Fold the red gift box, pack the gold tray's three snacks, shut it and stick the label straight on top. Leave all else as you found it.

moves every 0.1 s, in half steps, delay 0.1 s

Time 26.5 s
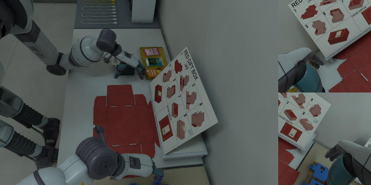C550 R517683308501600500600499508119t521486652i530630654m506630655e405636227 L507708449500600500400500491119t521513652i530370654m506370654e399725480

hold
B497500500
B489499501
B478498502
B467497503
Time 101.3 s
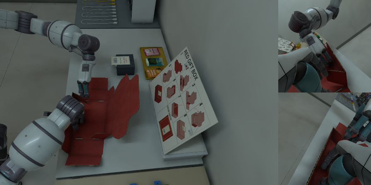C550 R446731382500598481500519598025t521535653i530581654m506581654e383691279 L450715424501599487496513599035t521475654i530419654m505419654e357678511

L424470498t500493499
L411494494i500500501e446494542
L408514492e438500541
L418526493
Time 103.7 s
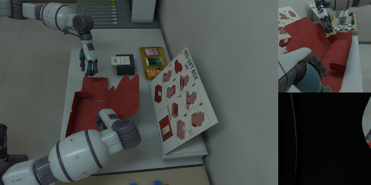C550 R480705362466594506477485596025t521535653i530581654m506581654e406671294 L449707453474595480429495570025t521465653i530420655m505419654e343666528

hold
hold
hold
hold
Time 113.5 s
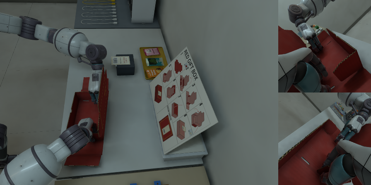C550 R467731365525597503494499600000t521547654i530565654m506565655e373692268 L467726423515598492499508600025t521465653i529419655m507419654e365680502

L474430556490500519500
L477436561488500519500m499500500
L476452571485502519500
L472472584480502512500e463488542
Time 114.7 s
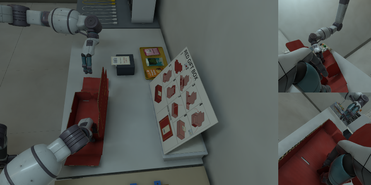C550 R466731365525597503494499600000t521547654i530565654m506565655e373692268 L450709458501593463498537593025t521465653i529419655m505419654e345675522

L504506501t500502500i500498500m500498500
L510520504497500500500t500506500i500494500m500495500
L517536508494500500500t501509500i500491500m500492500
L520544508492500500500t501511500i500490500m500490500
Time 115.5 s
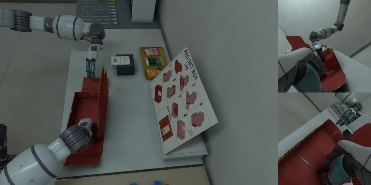C550 R466731365525597503494499600000t521547654i530565653m506565655e373692268 L454722459501590456498544590051t521478653i530406655m505406654e348680515

L504540482
L504524467497498500500
L505504455492500500500e500512489
L503482453484500499500e500512489
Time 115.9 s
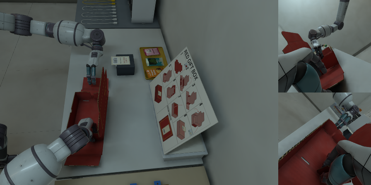C550 R466731365525597503494499600000t521547654i530565653m506565655e373692268 L454727453501589454497546589052t521478653i530406655m505406654e348683513

L504462462476500499500e497514486
L504456467469500501500e498520482
L505454469466500501500
L504456465470500499500
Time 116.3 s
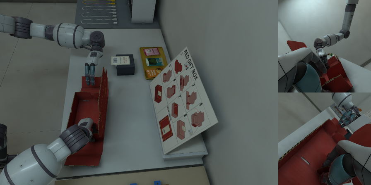C550 R466731365525597503494499600000t521547654i530565653m506565655e373692268 L454718445501579438498562579053t521480653i530406655m505406654e349686510

L504456462477500500500
L503456450487500502500t500497500
L505458441
L504464432t500496500e510502490
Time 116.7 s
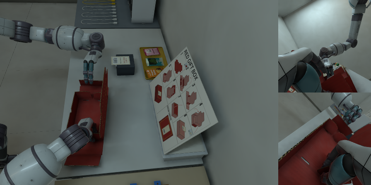C550 R466731366525597503494499600000t521547654i530565653m506565655e373692268 L455707435502570428498572570054t521480653i530406655m505406654e348690506

L503474425t500496500e511504486
L504488421e512510479
L506496433
L504490496
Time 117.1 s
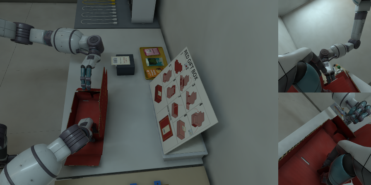C550 R466731366525597503494499600000t521547654i530565653m506565655e373692268 L455702417501570429498571570051t521477653i530406655m505406654e352692501

L503482564500500500500
L502488599503500500500
L502500602506500500500t500500499e488470541
L502508599507500501500t500501500e488468541
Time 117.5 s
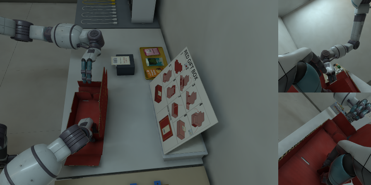C550 R466731366525597503494499600000t521546654i530565653m506565655e373692268 L454699435502572430498570571050t521476653i530406655m505406654e349687508

L502512599508500500500t500502500e489470534
L499518599510500501500e491474530
L499524596511500503500e493474527
L500546583513500501500e498482520
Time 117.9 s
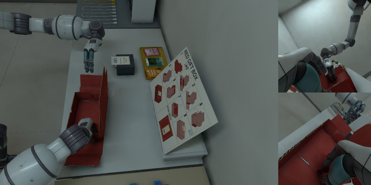C550 R466731366525597503494499600000t521546654i530565653m506565655e373692268 L453702456502576435498565576052t521478653i530406655m505406654e347681515

L504566565514502500500
L503584528513502501500
L503586491
L503556453496500501500
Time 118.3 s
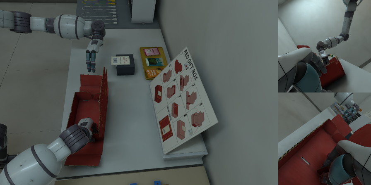C550 R466731366525597503494499600000t521546654i530565653m506565655e373692268 L453716465501580440498560580052t521478653i530406655m505406654e347681515

L506516428486498500500e500528475
L504492424484500499500
L503486428483500500500
L503484433486500500500
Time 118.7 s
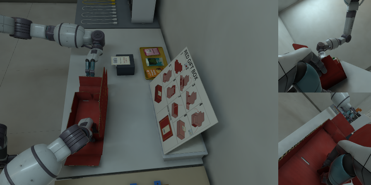C550 R466731366525597503494499600000t521546654i530565653m506565655e373692268 L453718448501573432498568573052t521478653i530406655m505406654e348689508

L505484435489500500500m501499500
L505490435
L503494436e501510487
L503498442
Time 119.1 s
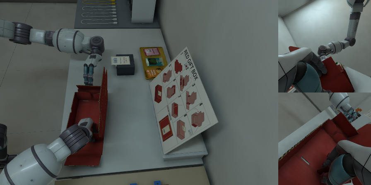C550 R466731366525597503494499600000t521546654i530565653m506565655e373692268 L454715434501570428498572570052t521478653i529407654m506405654e348692503

L505502449504498499500m499500500
L504508459514500500500i501499500
L504508470524500501500i501498500
L504510482530500501500i500499500
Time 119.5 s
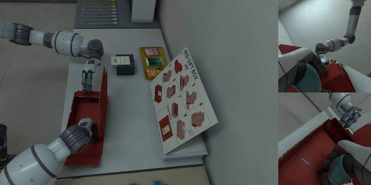C550 R466731366525597503494499600000t521546654i530565653m506565655e373692268 L454715426501575434498566575052t521478653i530406655m506406654e349693502

L503512491531500499500
L504512499531500499500i500501500e513468524
L503514503531500502500i500501500e516466524
L503514506533500501500m501501500
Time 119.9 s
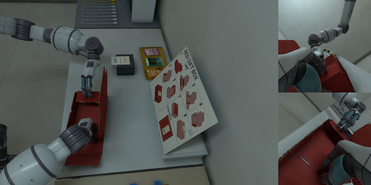C550 R466731366525597503494499600000t521546654i530565653m506565655e373692268 L454718425501588453498547588053t521478653i530405655m505404654e352687506

L503514500533500501500m501502500
L503512489533500501500m501503500
L504510479531500502500
L504508484520500502500
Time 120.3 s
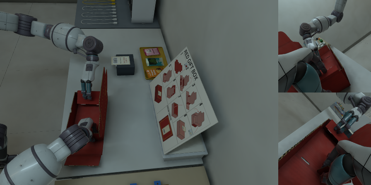C550 R466731366525597503494499600000t521546654i530565653m506565655e373692268 L454720424501598478498522598052t521478653i530406655m506406654e358680509

hold
hold
hold
L504504499500500500500
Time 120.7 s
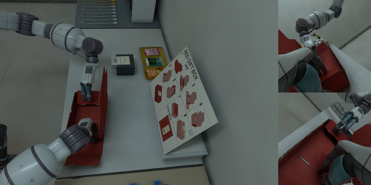C550 R466731366525597503494499600000t521546654i530565653m506565655e373692268 L454721423500598481498519598052t521478653i530406654m506405655e359679509

L503504497503500500500m499502500
L503508489511500500500m499501500
L504512479521500501500
L505514474526500502500
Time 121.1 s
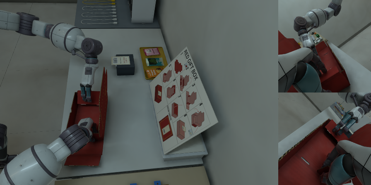C550 R466731366525597503494499600000t521546654i530565653m506565655e373692268 L454722421501599489498511599052t521478653i530406655m505406655e361678508

L504514479524500501500
L503510489514500500500
hold
L504504501
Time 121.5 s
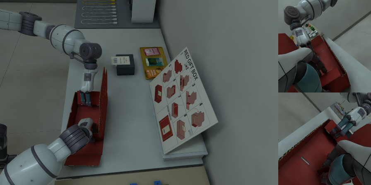C550 R466731366525597503494499600000t521546654i530565653m506565655e373692268 L454723419500600500498500600052t521479653i530406654m505406655e365676506

hold
Lm501500500
hold
L503506500
L503508500
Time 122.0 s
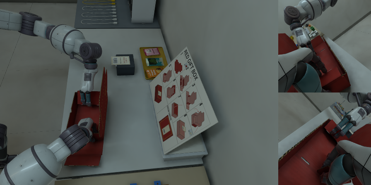C550 R466731366525597503494499600000t521546654i530565653m506565655e373692268 L454723419500600500498500600053t521479653i530406654m506406655e365676506

Lt500499500
hold
Lm499500500
hold
L506508500t500493499i500504499m500502499
L509516503
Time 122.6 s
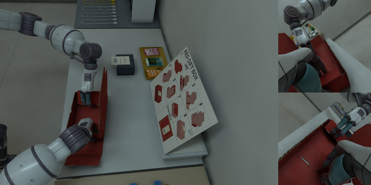C550 R466731366525597503494499600000t521546654i530565653m506565655e373692268 L454724419500600500498500600052t521479653i530406654m506406655e365676505

L509522506i500503500m500502500
L507522507t500495500i500503500m500503500
L504520507t500497500
L504520507
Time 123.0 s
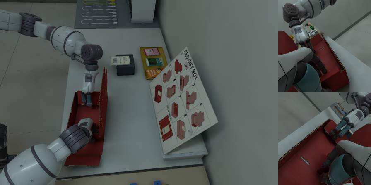C550 R466731366525597503494499600000t521547654i530565653m506565655e373692268 L455727420500600499498501600044t522473653i530409654m506408654e364677505

L504522510e497498503
L504524510
L503524511t500499500
L504524513t500499500
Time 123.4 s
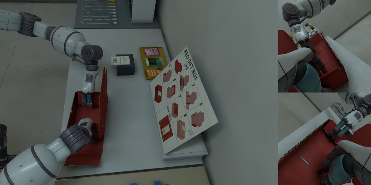C550 R466731365525597503494499600000t521547654i530565653m506565655e373692268 L455728421501600499498501600042t522472653i530409654m506409653e364677505

L503524514
L503524514
L503522514
L503522514
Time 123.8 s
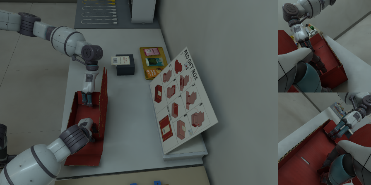C550 R466731365525597503494499600000t521547654i530565653m506565655e373692268 L455728422501600498498502600044t522471653i530407654m506407653e363677506

hold
hold
hold
hold
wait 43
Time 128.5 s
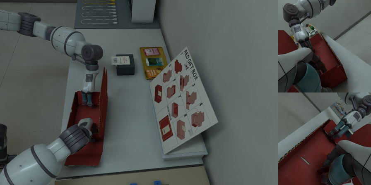C550 R466731365525597503494499600000t521547654i530565653m506565655e373692268 L455728422501600498498503600045t522471653i530406654m506406654e363677506

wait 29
R503522497t501507498i500498499m500498499 L504516507
R503516497t500501500i500499500m500499500 L504510501
R501508499t500499500i500501500m500501500 L503504497
R500496497 L503498494
R493460499t500499500i500501500m500501500 L501492493
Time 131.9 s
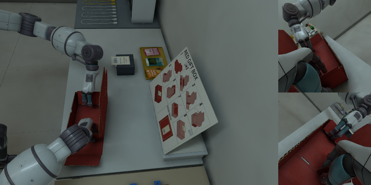C550 R466731365524597502494499600001t521545654i530567654m506566655e373692267 L455728421500600499498501600042t522471653i530409654m506408654e364677506

R484422502i500501500m500501500 L500488492t499503501i500500501m500501501
R480406509501502504500t500496500i500504500m500504500 L498490493t500503501
R483416520506506508500t500493499i500509501m500510500 L499500496t500502500
R499434547516512515500t501492499i500513501m500512500 Lm499501500
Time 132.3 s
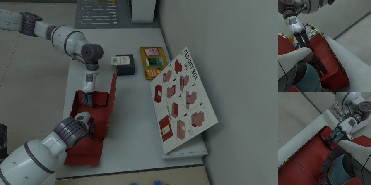C550 R463714366523597503495499600006t521542654i530569654m506569655e377687265 L455725420500600500498500600047t521476654i530409655m506409655e365676505

R513454573522518521500t501491499i500514500m500513499
R518478587526518519500i500509500m500509500
R514496592530518515500t500496500i500504500m500505500 Lt500498500
R510512590531516511500 Lt500498500
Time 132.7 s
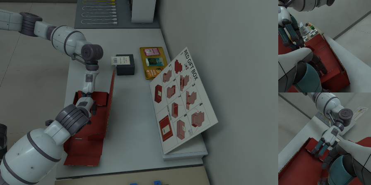C550 R465705383511598517508482598030t522533653i530584654m506583654e381692278 L456726420500600500498500600047t521476653i530409655m505409655e365676505

R509516592530514507500 Lt500497500
R507522593527514504500 Lm501501500
R504528593524512501500 Lm501501499
R500528595521508498500 Lt500497499
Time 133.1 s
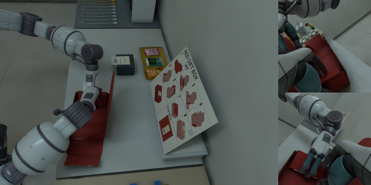C550 R467707404508593536520463591031t521532653i530583654m506584655e378701291 L456726420500600500498500600046t521475653i530409655m506409655e365676505

R496528591518506495500
R495520557
R495512523503502497500 Li500501499
Rt503502500 Lt500499500
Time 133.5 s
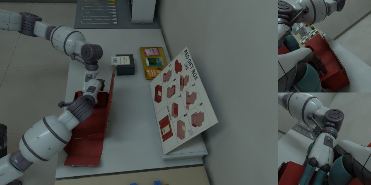C550 R467710419510588545523453586033t519530653i529583654m506584655e377706300 L455726420501600498498502600044t521474653i530409655m506410654e364677506

R494510503i501501501 Li499501499
Rt504503500
R500512506 L497500497m499500500
R504514507499504499500t505503500 L491500497i500500501
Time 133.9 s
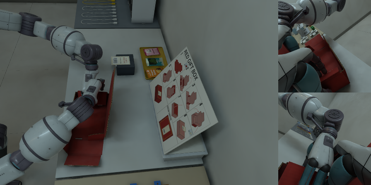C550 R467710419511588546523453585033t520531653i530584655m506584655e377706300 L455726420502600498498502600045t521475653i529410654m506410654e363677506

R503522506t504503500 L489500500i501500501
R500528503t502502500 L489502503503502503500
R499526501 L493502502t500498500
R499520499t498499500i499500499
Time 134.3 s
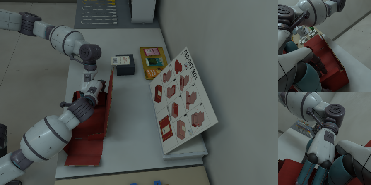C550 R468715420512588545524453585030t524534653i530584655m506584655e375707301 L453726420500600500498500600045t521474653i530409655m505410654e363677506

R500518494t498498500 Lt500499501m500500501
R500520492t497498500
R501524490t499499500
R503526491m500496500 Lm501500500
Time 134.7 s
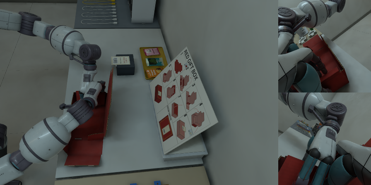C550 R468716419513588546523452585033t522533653i529584654m506588655e374708300 L453726420500600500498500600045t521474654i530409655m505409655e363676506

R503526494m499494500
Ri500499500m499492499 Lt500499499
Rm499491499 Lm500500499
R504524499494500503500i501499500m500490499
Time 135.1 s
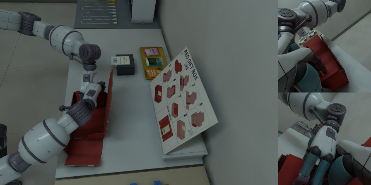C550 R467716418514587547523451584034t521533653i529585654m506589655e373708300 L452726420500600500498500600045t521474654i530409655m506409655e363676506

Rm500489499
Ri501499500m500488499 Li499501499
Rm500487499 Lt501500500
Rm500486498
Ri499499500m500486498 Li500501500
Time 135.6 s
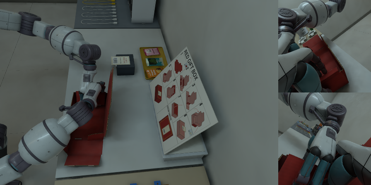C550 R467716418514587547522451584033t521533653i531584654m506588655e373708300 L452726420500600500498500600045t521474653i529409654m506409654e363677506

Ri499500500m500486497
Rm500485497
L503500503
Rm500484496
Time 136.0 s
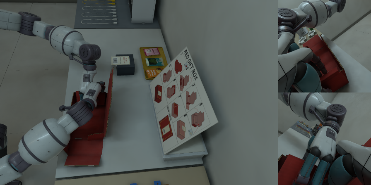C550 R467716418514587548522450584032t521533653i530583654m505587656e373708300 L452726420500600500499500600045t522474653i529409654m506409654e363676506

Li501501500
Rm501484496
Rm501484496
Rm501483495
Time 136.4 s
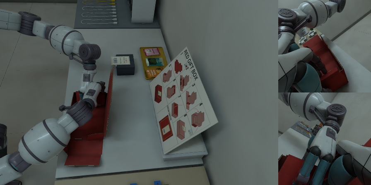C550 R468716419514587548522450584032t521533653i530583654m505586655e373708300 L452726420500600500498500600045t522474653i530409654m506409654e363676507

R503528494
R503528491m501482495
R503528489
R503528486
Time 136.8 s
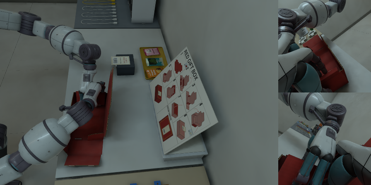C550 R468716418514587548522450584032t521533653i530583654m506586655e373708300 L452726420500600500498500600045t522474653i530409654m506409654e363676507

R503528486m500480494 Li499501500
R503528486m500479493
Rm500478492
Rm500501500
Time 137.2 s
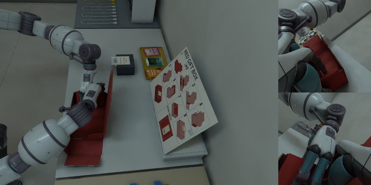C550 R468716417514587547522451584028t521533653i530588655m506574652e373708299 L452726420500600500498500600045t522474653i530410654m506409654e363676507

Ri500492499m499513504 Lt499500500
Ri499491499m499515505
Ri499490499
Ri499489499m500504501
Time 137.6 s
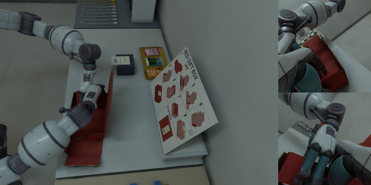C550 R468717416513587547523451584033t521533653i530590655m505581654e373708299 L452726420500600500499500600045t521474653i529410654m506409654e363676507

Ri499488498
R504520496i499487498
R503522491i499486497 Li501500500
R503522489i499486497
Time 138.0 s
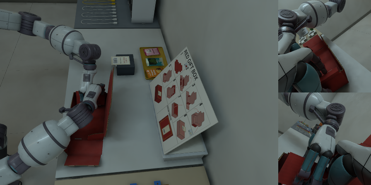C550 R468717416513587547523451584033t521533653i530588656m506583654e373708298 L452726420500600500499500600045t521474653i529409655m506409654e363676507

R504524487i499485497
R504522487i499483496
R504522484i499481496
R505522486i499480495 Li500502500
